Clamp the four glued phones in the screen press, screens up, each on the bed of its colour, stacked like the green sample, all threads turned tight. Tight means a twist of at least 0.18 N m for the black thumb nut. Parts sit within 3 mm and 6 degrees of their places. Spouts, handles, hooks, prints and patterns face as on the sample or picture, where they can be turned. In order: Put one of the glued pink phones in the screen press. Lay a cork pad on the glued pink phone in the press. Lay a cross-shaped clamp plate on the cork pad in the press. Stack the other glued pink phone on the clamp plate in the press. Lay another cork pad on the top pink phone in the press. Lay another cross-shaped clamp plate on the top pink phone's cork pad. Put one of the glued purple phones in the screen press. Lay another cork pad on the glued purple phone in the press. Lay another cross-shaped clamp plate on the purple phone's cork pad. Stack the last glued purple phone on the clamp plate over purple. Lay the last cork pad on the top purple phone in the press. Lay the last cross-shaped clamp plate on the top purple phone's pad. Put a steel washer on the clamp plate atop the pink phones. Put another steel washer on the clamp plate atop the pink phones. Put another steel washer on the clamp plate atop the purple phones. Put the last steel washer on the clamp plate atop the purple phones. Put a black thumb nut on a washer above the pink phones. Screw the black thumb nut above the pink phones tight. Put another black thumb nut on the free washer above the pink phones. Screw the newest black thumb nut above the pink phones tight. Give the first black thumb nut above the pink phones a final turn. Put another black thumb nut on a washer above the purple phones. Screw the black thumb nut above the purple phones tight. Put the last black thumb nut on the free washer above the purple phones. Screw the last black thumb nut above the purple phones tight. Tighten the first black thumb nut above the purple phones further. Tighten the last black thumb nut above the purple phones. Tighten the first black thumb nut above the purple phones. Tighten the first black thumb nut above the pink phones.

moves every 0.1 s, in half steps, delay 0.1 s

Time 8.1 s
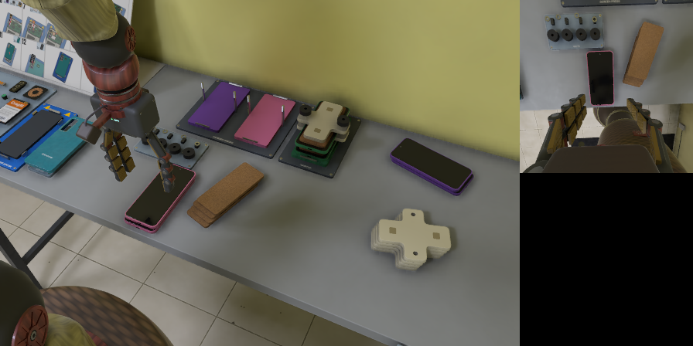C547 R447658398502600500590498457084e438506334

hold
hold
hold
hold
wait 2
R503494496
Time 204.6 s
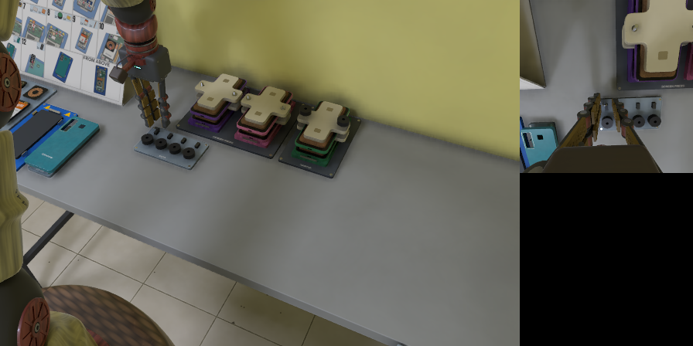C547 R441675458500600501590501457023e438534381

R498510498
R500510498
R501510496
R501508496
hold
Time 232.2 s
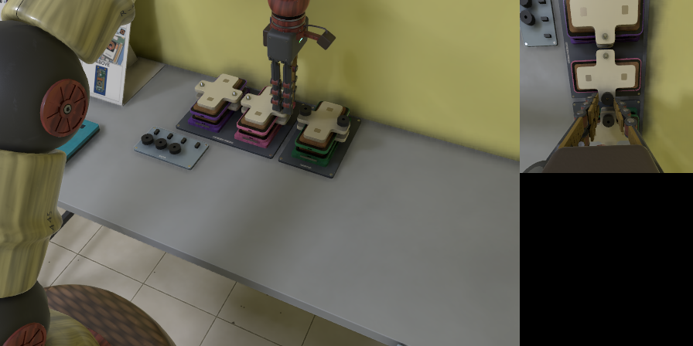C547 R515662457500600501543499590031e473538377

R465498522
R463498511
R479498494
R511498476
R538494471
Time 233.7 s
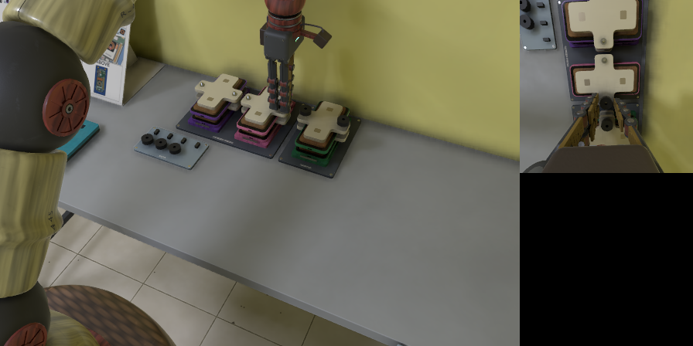C547 R512663459500600500543500590031e472539378

hold
hold
R488496500
R478496498
R500494488
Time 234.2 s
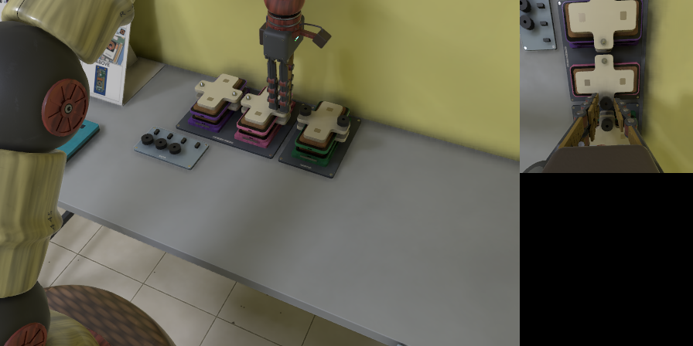C547 R512663459500600500543500590031e472539378

R531494478
R527496485
R502498502
R485498511
hold
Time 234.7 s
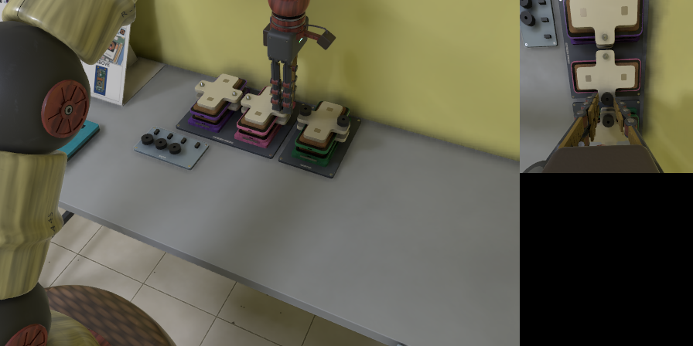C547 R513662458500600501543499590031e473539377

R500496500
hold
hold
hold
R486496499
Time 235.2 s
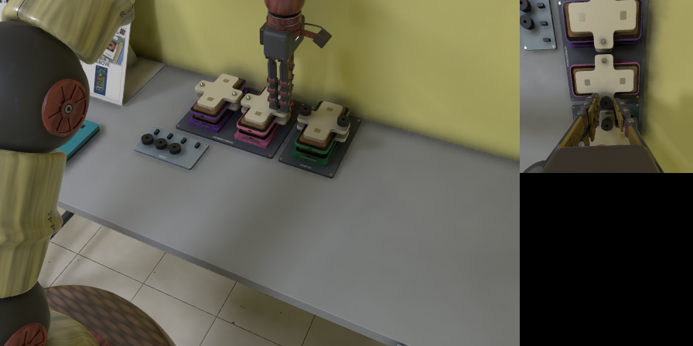C547 R512663459500600500543500590031e472539378

R478496498
R500496488
R531496478
R527498485
R502498502
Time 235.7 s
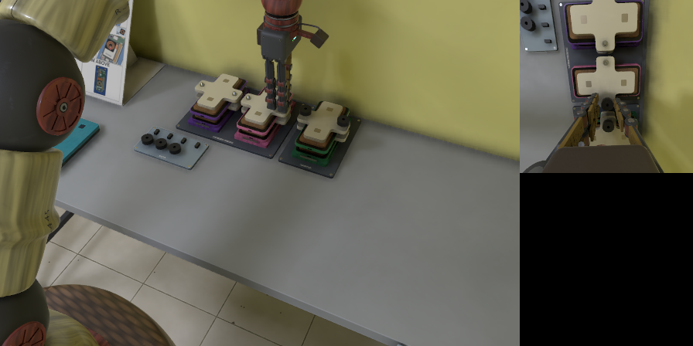C547 R512662458501600501543499590031e472538377

R485498511
hold
hold
hold
hold
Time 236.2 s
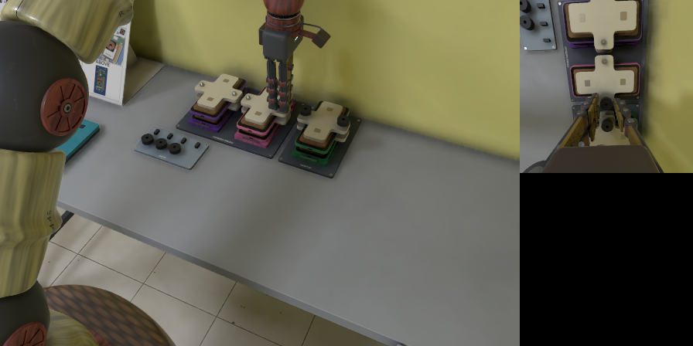C547 R512663459500600500543500590031e472539378

R500496498
R492496498
R480496500
R487494493
R520494482
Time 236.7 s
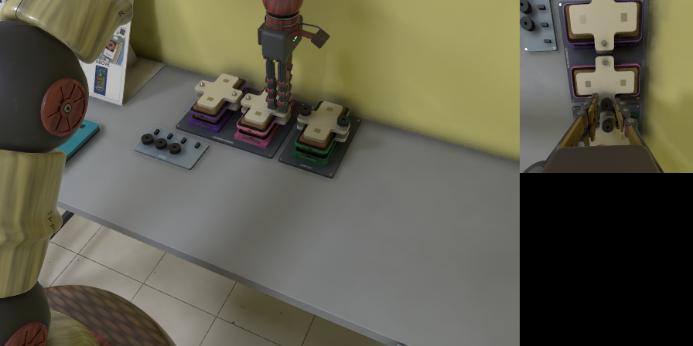C547 R510663459500600500543499590031e471539378

R539496479
R532496492
R501498515
R474498525
R470498516
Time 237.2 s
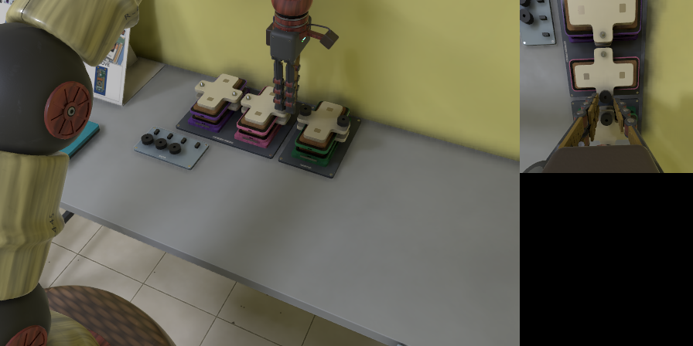C547 R515662459500600500543500590031e474540378

R489498502
R508498489
hold
hold
Re504498509
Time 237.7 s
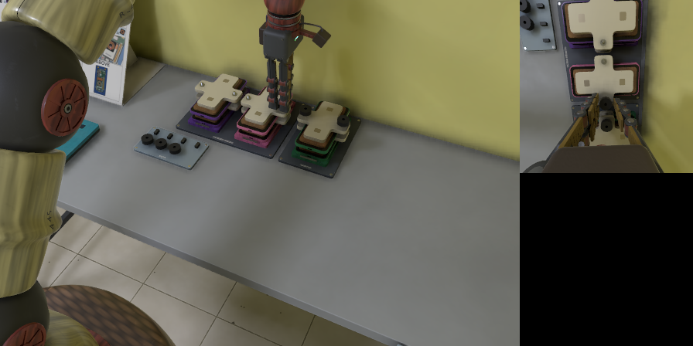C547 R512663459500600500543500590031e472540378

hold
hold
hold
R486496497
R478494496
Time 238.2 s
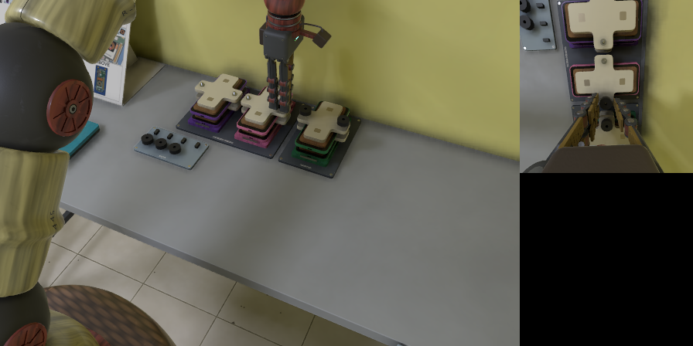C547 R512663459500600500543499590031e472539378

R500494488
R533496478
R538496485
R520496504
R485496522
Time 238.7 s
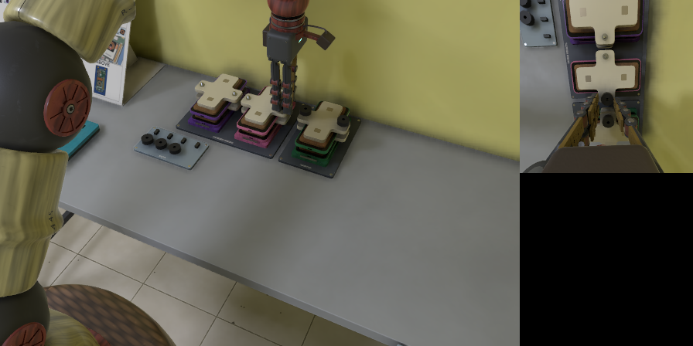C547 R514663458500600501543499590031e474538377

R467498522
R478498510
R501498494
R513498488
hold
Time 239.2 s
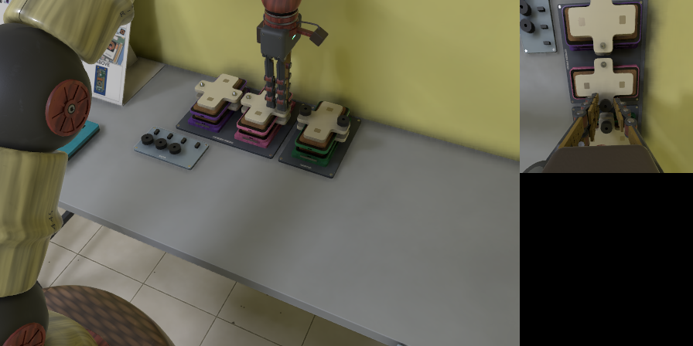C547 R511662460500600500543500590031e472539379

R501496494
hold
hold
hold
R511496486
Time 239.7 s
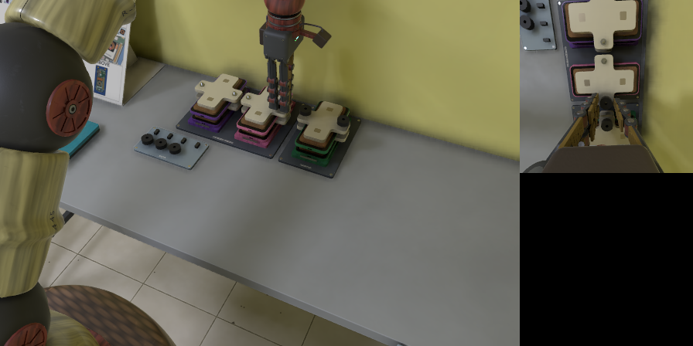C547 R512663459500600500543499590031e472539378

R515496478
R494494491
R465494509
R473496511
R504496503
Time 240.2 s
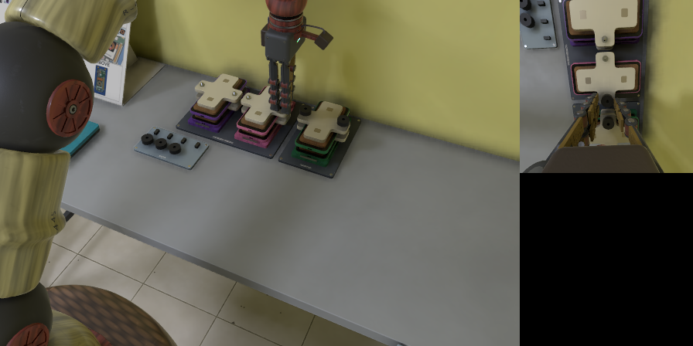C547 R511663459500600501543499590031e472538377

R517496495
R513496496
hold
hold
hold
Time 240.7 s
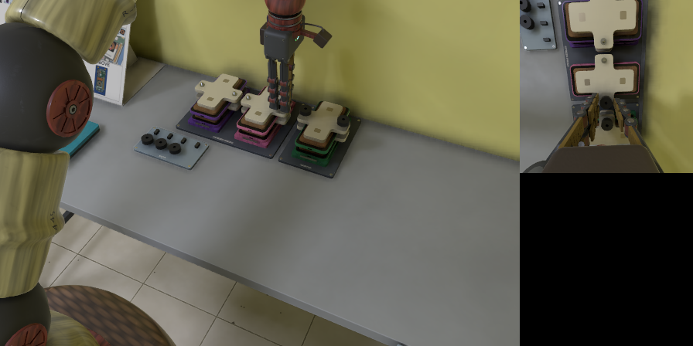C547 R512663459500600500543500590031e472539378

hold
R501488496
R499480496
R485470493
R464468487
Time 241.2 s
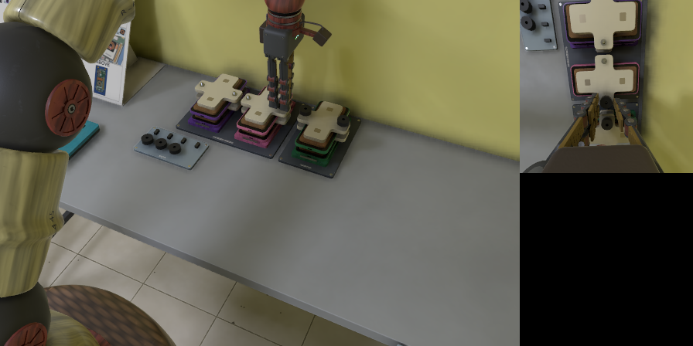C547 R512661459500600500543499590031e472538377

R439474478
R422486472500500500503
R415496468
R414498470
R415496468
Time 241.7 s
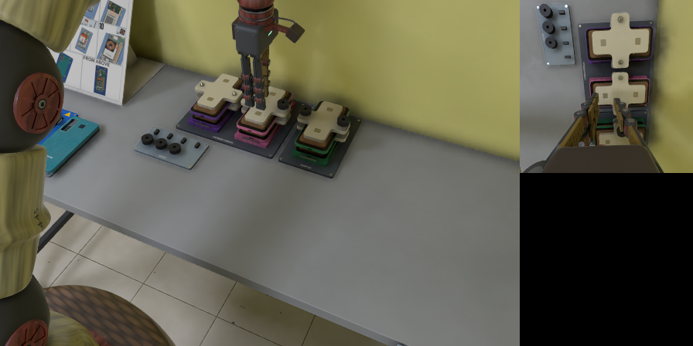C547 R497657454501600501543499590031e464529373

R413496468
R415496468
R414496470
R414496470
R412496470
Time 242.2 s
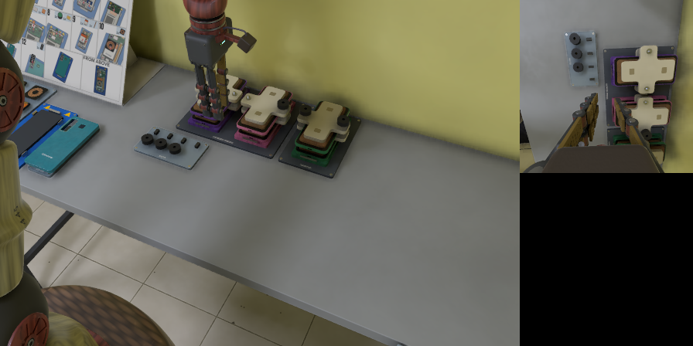C547 R477657448501600501543499590034e453522367

R414496470
R418504469
R436526475
R456548483
R480564490
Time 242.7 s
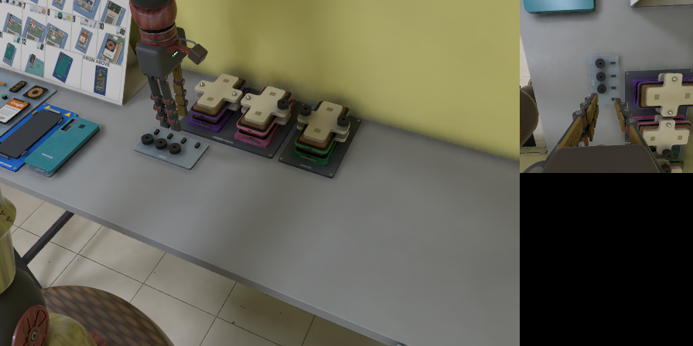C547 R455659440501600501543499590034e443519363

R495560495
R500542498
R501526496
hold
hold
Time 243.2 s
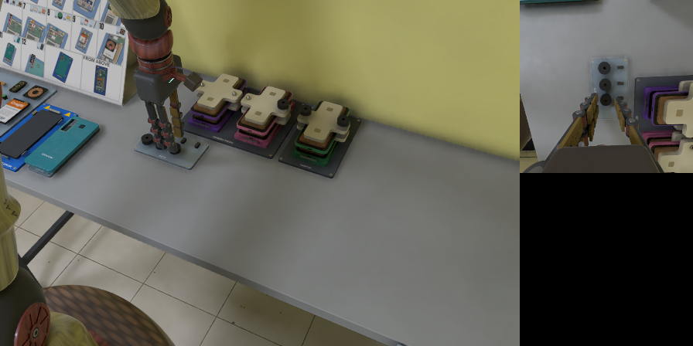C547 R452672439500600500543500590034e443525370

R500496498
hold
hold
R502504498
R500510498
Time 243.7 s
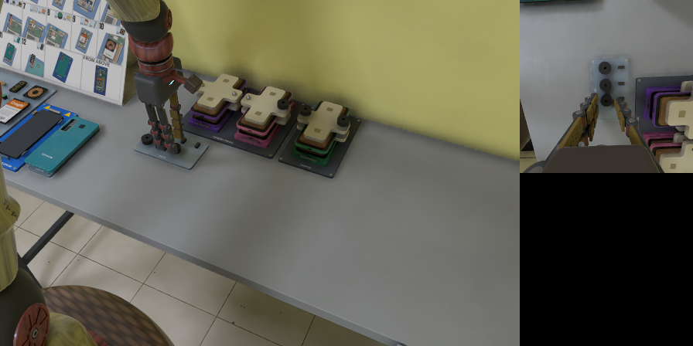C547 R452673439500600500543500590034e443525370

R500514498
R500512498
R500506498
hold
hold
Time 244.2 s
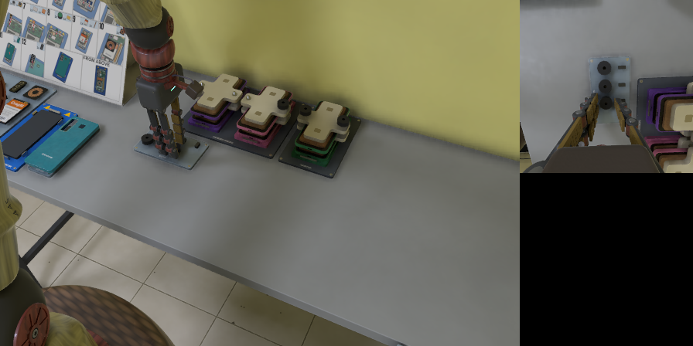C547 R452676439500600500543500590034e443527372

R501496496502500500488
Re503500517
R500496498500500500500
hold
R500498498
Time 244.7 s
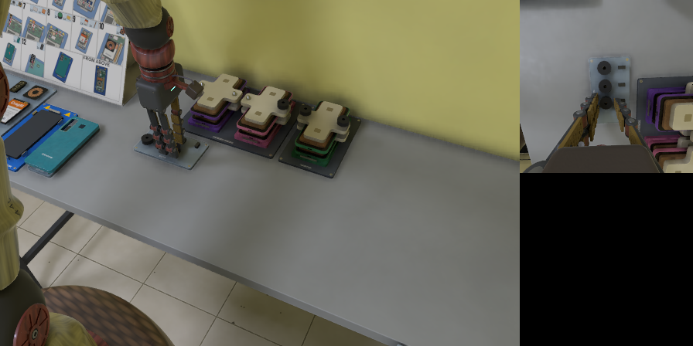C547 R452676439500600501543499590029e443526372

hold
hold
hold
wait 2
R500488498
R500474498
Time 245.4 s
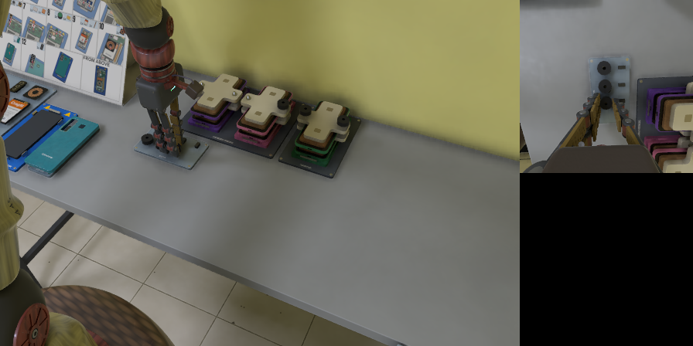C547 R452676439500600501543499590025e443527373

R500450498
R501430496
R504412501500492500500
R513410507500482500500
R540436526500468500500
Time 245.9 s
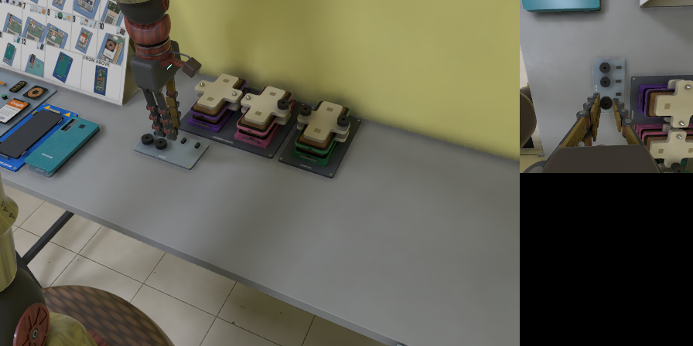C547 R452664439500600501541499591025e443520366

R567472544498458500500
R582494557498448500500
R584500558500442500500
R583496555502440500500
R581494553502444498500
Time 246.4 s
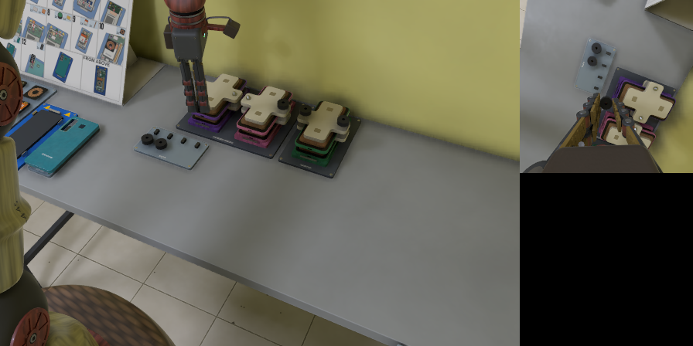C547 R470656452499600500500500600025e450523369

R581494553502450498500
R581498553502460498500
R576504550502476498500
R565508542
R538514526
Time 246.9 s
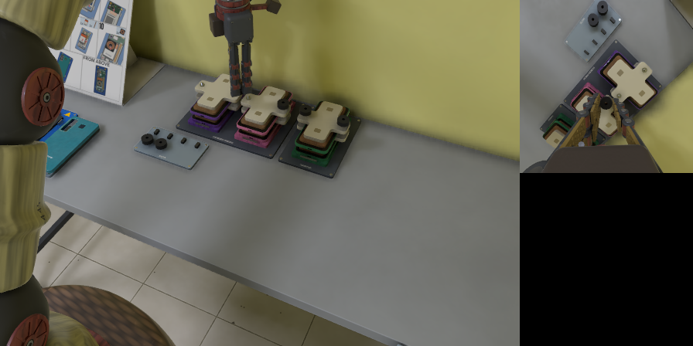C547 R489657466500600500466500594025e460533378

R515516507
R500510498
R499502496500500500500
hold
hold
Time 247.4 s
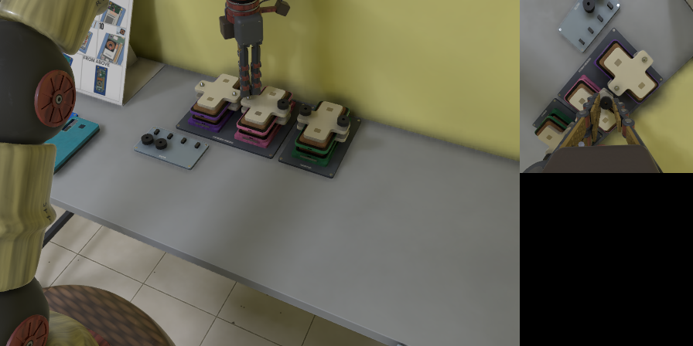C547 R492660468500600501466499594025e462538381

hold
hold
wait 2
R498498498
R499500496
R499504496
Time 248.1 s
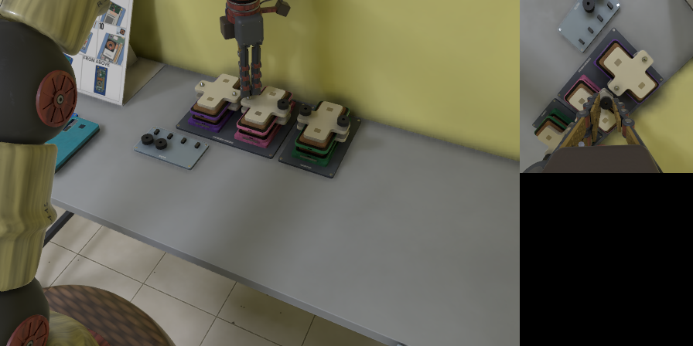C547 R492660468500600501466500594025e462538382

R501504496
R500504498
R500504498
hold
hold
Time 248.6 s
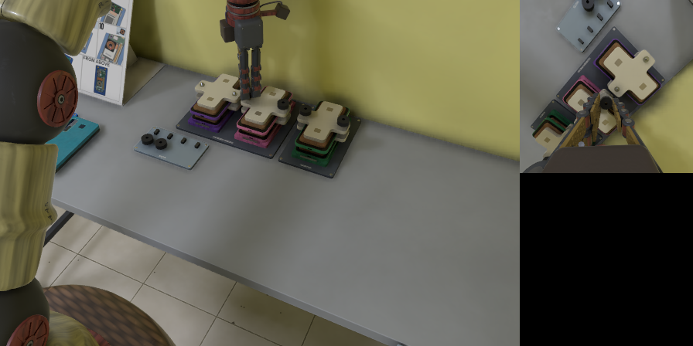C547 R492662468500600501467500594025e463539382

R500500498500544500500
R502500498500588500500
R502500498500612500500
R503500496500606500510
R501500496500572500506
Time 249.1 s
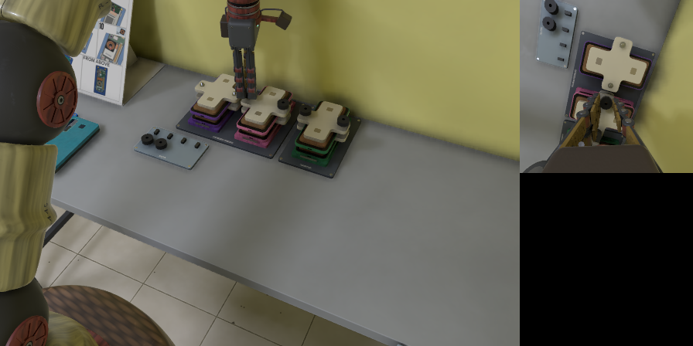C547 R492662469500600500522500598025e463539383

hold
hold
hold
R501498496
hold
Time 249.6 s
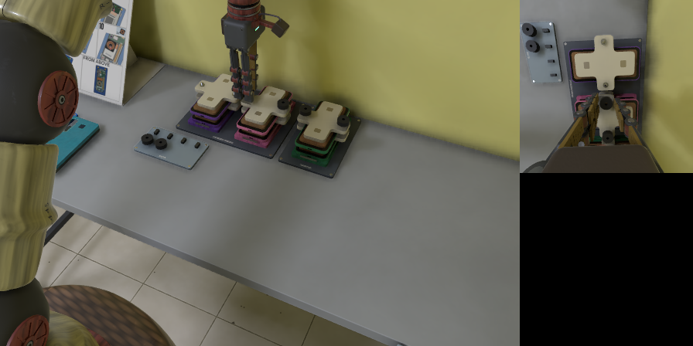C547 R493662468500600500543500590031e463539383

hold
hold
hold
R486496499
R478496498
R500494488
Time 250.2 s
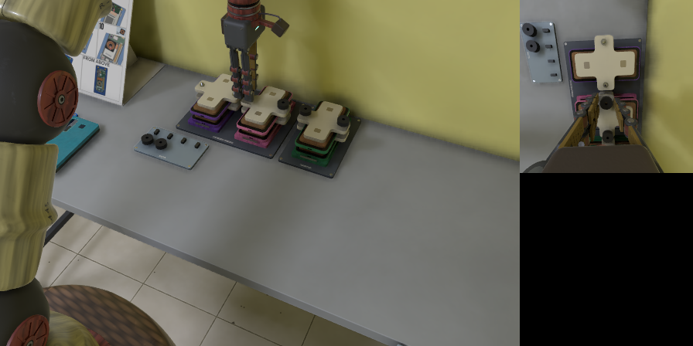C547 R493662468500600500543500590031e462539382

R533494478
R540494486
R520496504
R488496520
R465498520
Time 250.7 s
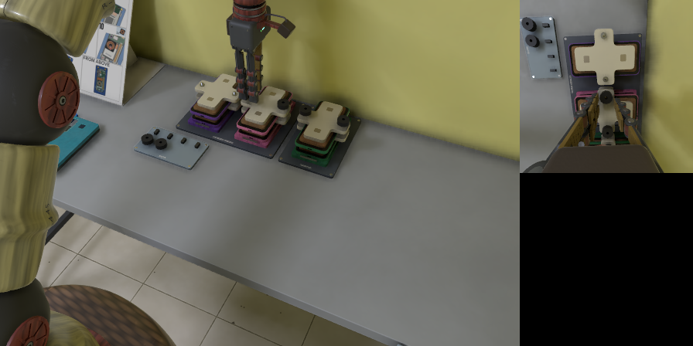C547 R495662468500600501543500590031e464539382

R463498511
R479498494
R513498476
R541496469
R540494486
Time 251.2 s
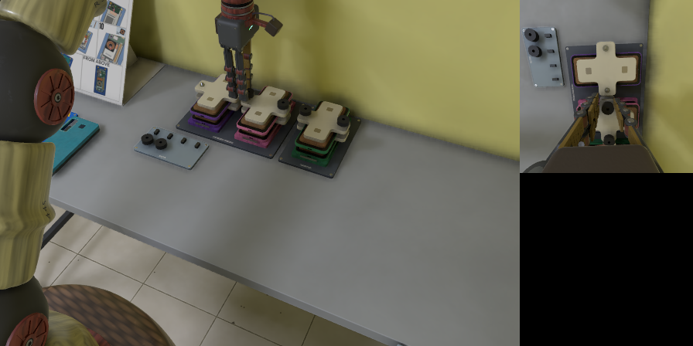C547 R490662469500600500543500590031e462539382

R517494506
R485496522
R465500522
R465500511
R477498491
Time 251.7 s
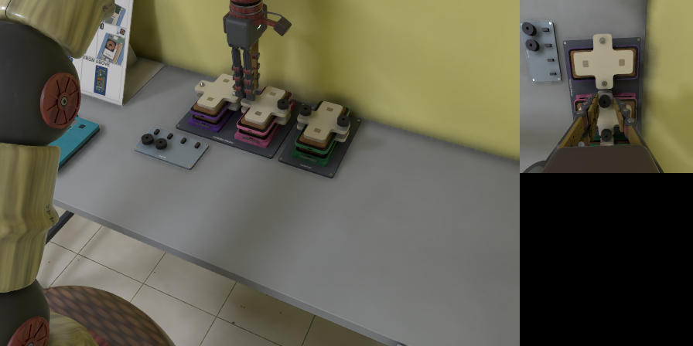C547 R492662469500600500543500590031e463540383

R511498476
R538496471
R540494486
R518494504
R487494522
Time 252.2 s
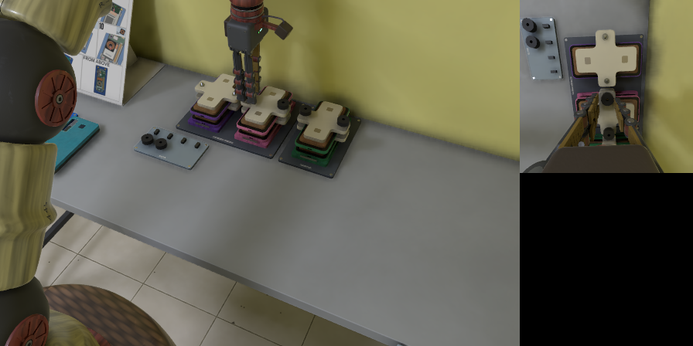C547 R494662467500600500543500590031e464539381

R467498522
R463498511
R477498493
R513496476
R541494469
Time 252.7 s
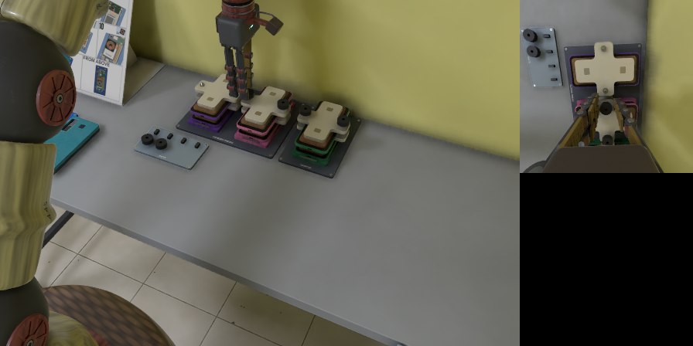C547 R489662470500600500543500590031e461540383

R540494484
R517494506
R485496522
R467498522
R465498511
